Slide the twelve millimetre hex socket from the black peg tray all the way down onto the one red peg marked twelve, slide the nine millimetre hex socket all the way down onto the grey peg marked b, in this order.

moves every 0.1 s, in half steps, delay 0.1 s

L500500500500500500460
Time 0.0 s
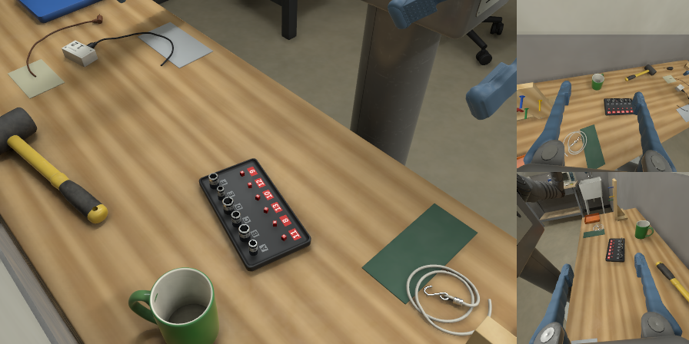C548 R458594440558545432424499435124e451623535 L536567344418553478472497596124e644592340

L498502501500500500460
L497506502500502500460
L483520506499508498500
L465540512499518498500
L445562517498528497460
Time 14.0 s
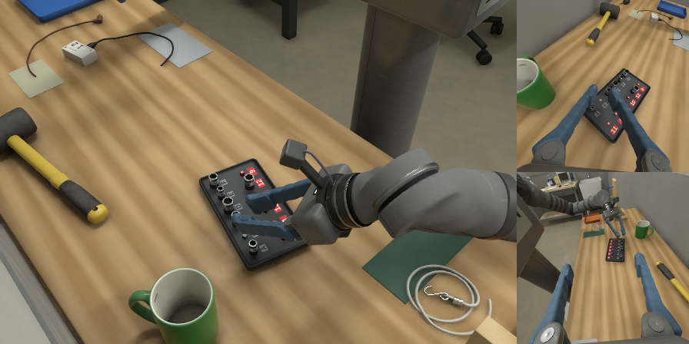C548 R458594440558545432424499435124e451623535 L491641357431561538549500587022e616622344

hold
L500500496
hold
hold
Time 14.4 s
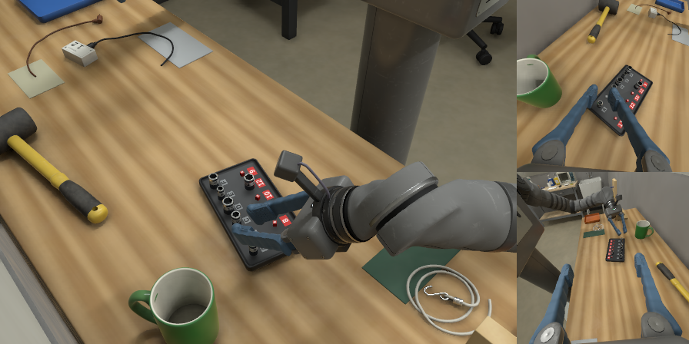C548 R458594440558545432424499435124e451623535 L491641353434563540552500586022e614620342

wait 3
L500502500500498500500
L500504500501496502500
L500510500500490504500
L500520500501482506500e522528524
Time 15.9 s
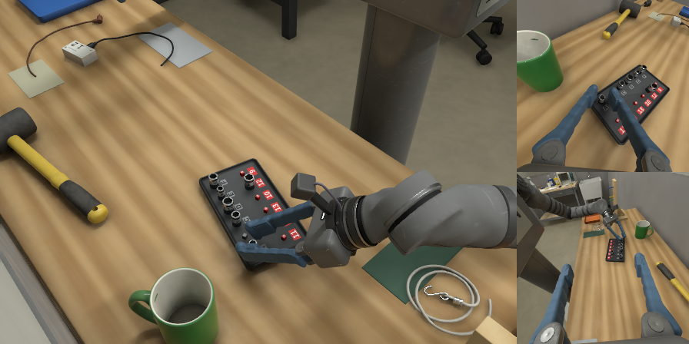C548 R458594440558545432424499435124e451623535 L491651353423558526532500595022e621629351

L500506500
hold
L500502500500500500478
L500500500
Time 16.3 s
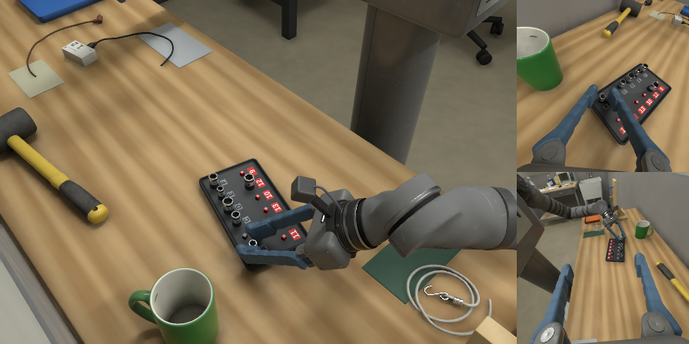C548 R458594440558545432424499435124e451623535 L491652353423558526532500595022e621629352

hold
hold
hold
hold
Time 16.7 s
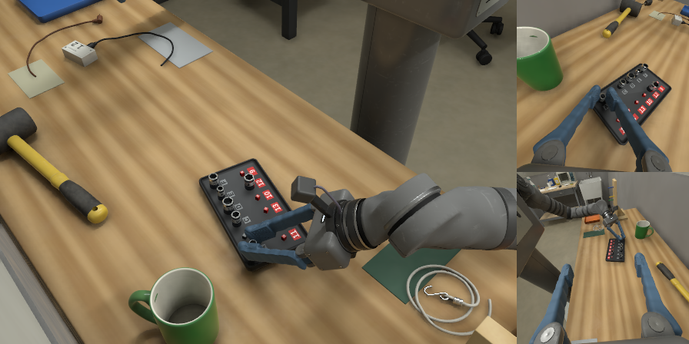C548 R458594440558545432424499435124e451623535 L491652353423558526532500595011e621629352

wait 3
L500496500
L500490500
L500480500500502500500
L499470505500508500500
L494462513500516500500
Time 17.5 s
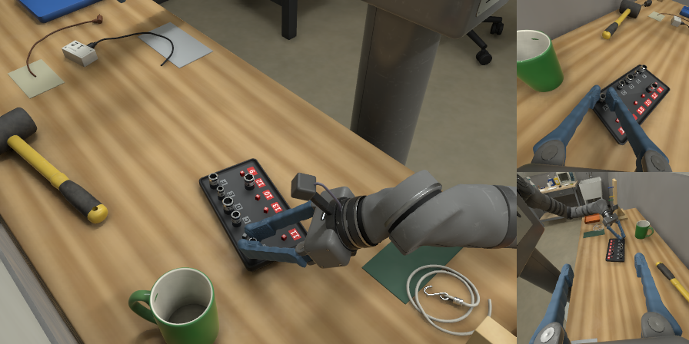C548 R458594440558545432424499435124e451623535 L491651353423558527533500595011e621629351

L488470526500526500500
L483482538500536500500
L483498538500536500500
L487506529500530500500
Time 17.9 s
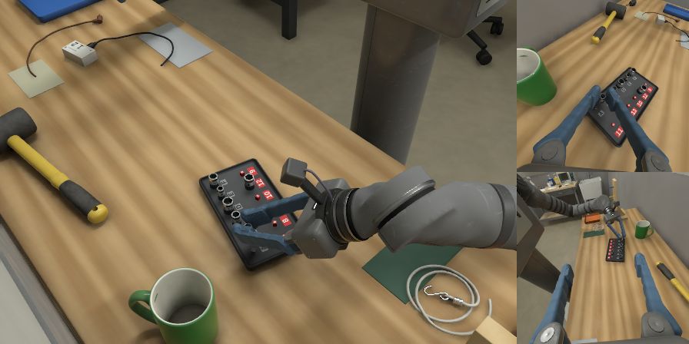C548 R458594440558545432424499435124e451623535 L489646357428558537546500589011e617626348

L492510519
L498506508500510500500
L499504503
L500502500
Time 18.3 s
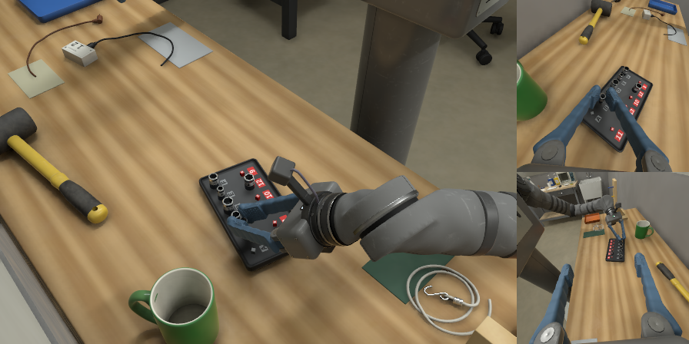C548 R458594440558545432424499435124e451623535 L488647360432558545555500583011e612625346

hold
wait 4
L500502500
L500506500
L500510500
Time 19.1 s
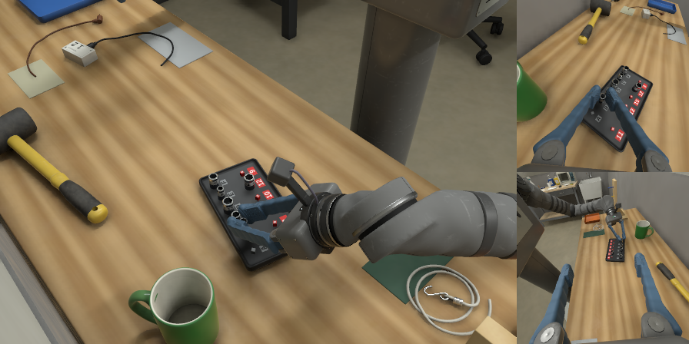C548 R458594440558545432424499435124e451623535 L488648360433559545556500583011e612625346

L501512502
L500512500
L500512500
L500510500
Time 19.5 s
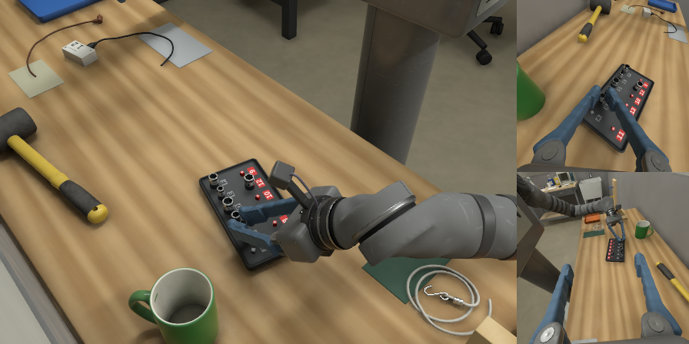C548 R458594440558545432424499435124e451623535 L488650360433559545556500583011e612626347

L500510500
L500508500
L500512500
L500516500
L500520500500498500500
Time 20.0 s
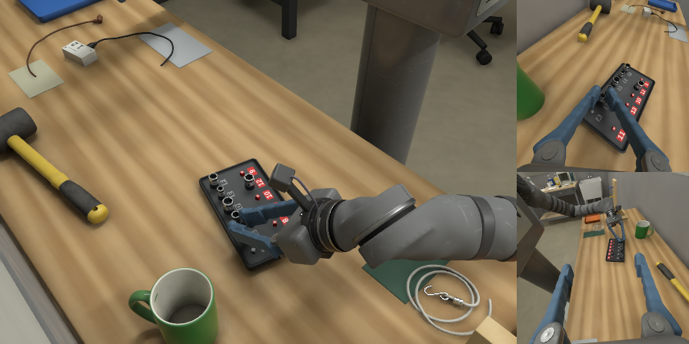C548 R458593440558545432424499435124e451623535 L488650360432558545556500583011e612626347

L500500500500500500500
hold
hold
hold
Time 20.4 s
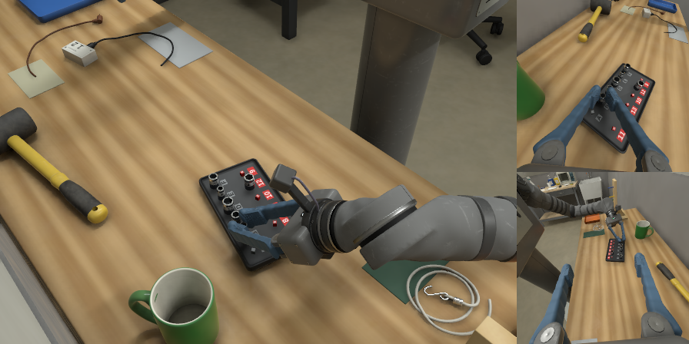C548 R458594440558545432424499435124e451623535 L488650360432558545556500583011e613626347

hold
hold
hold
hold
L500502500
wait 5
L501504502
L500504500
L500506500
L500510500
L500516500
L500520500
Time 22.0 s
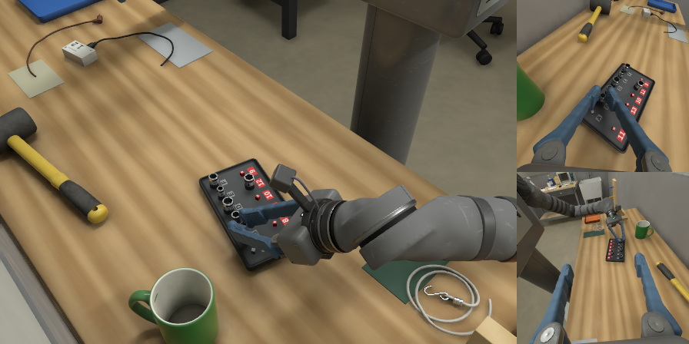C548 R458593440558545432424499435124e451623535 L488650360432558545556500583011e613626347

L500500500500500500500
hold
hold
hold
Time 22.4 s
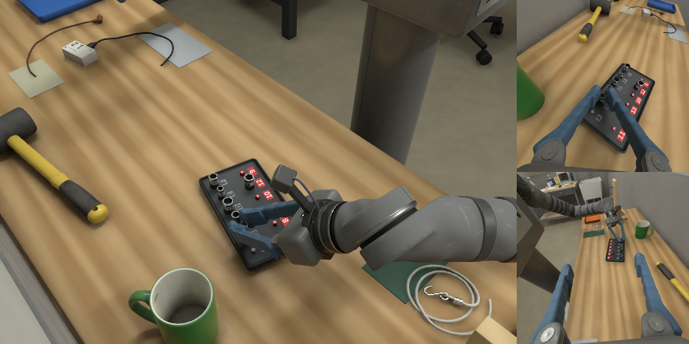C548 R458594440558545432424499435124e451623535 L488650360432557545556500583011e613626347

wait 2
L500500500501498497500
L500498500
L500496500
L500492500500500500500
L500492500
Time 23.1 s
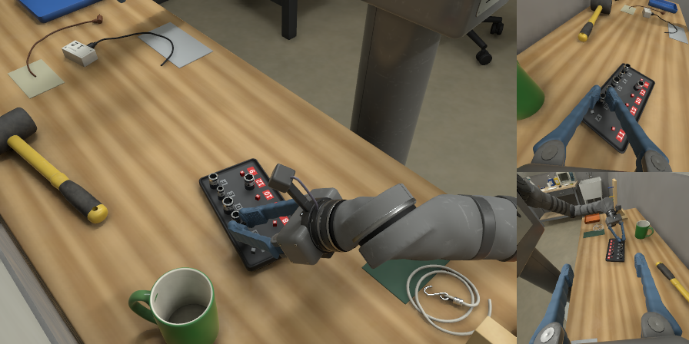C548 R458594440558545432424499435124e451623535 L488650360432558545555500583011e613626347

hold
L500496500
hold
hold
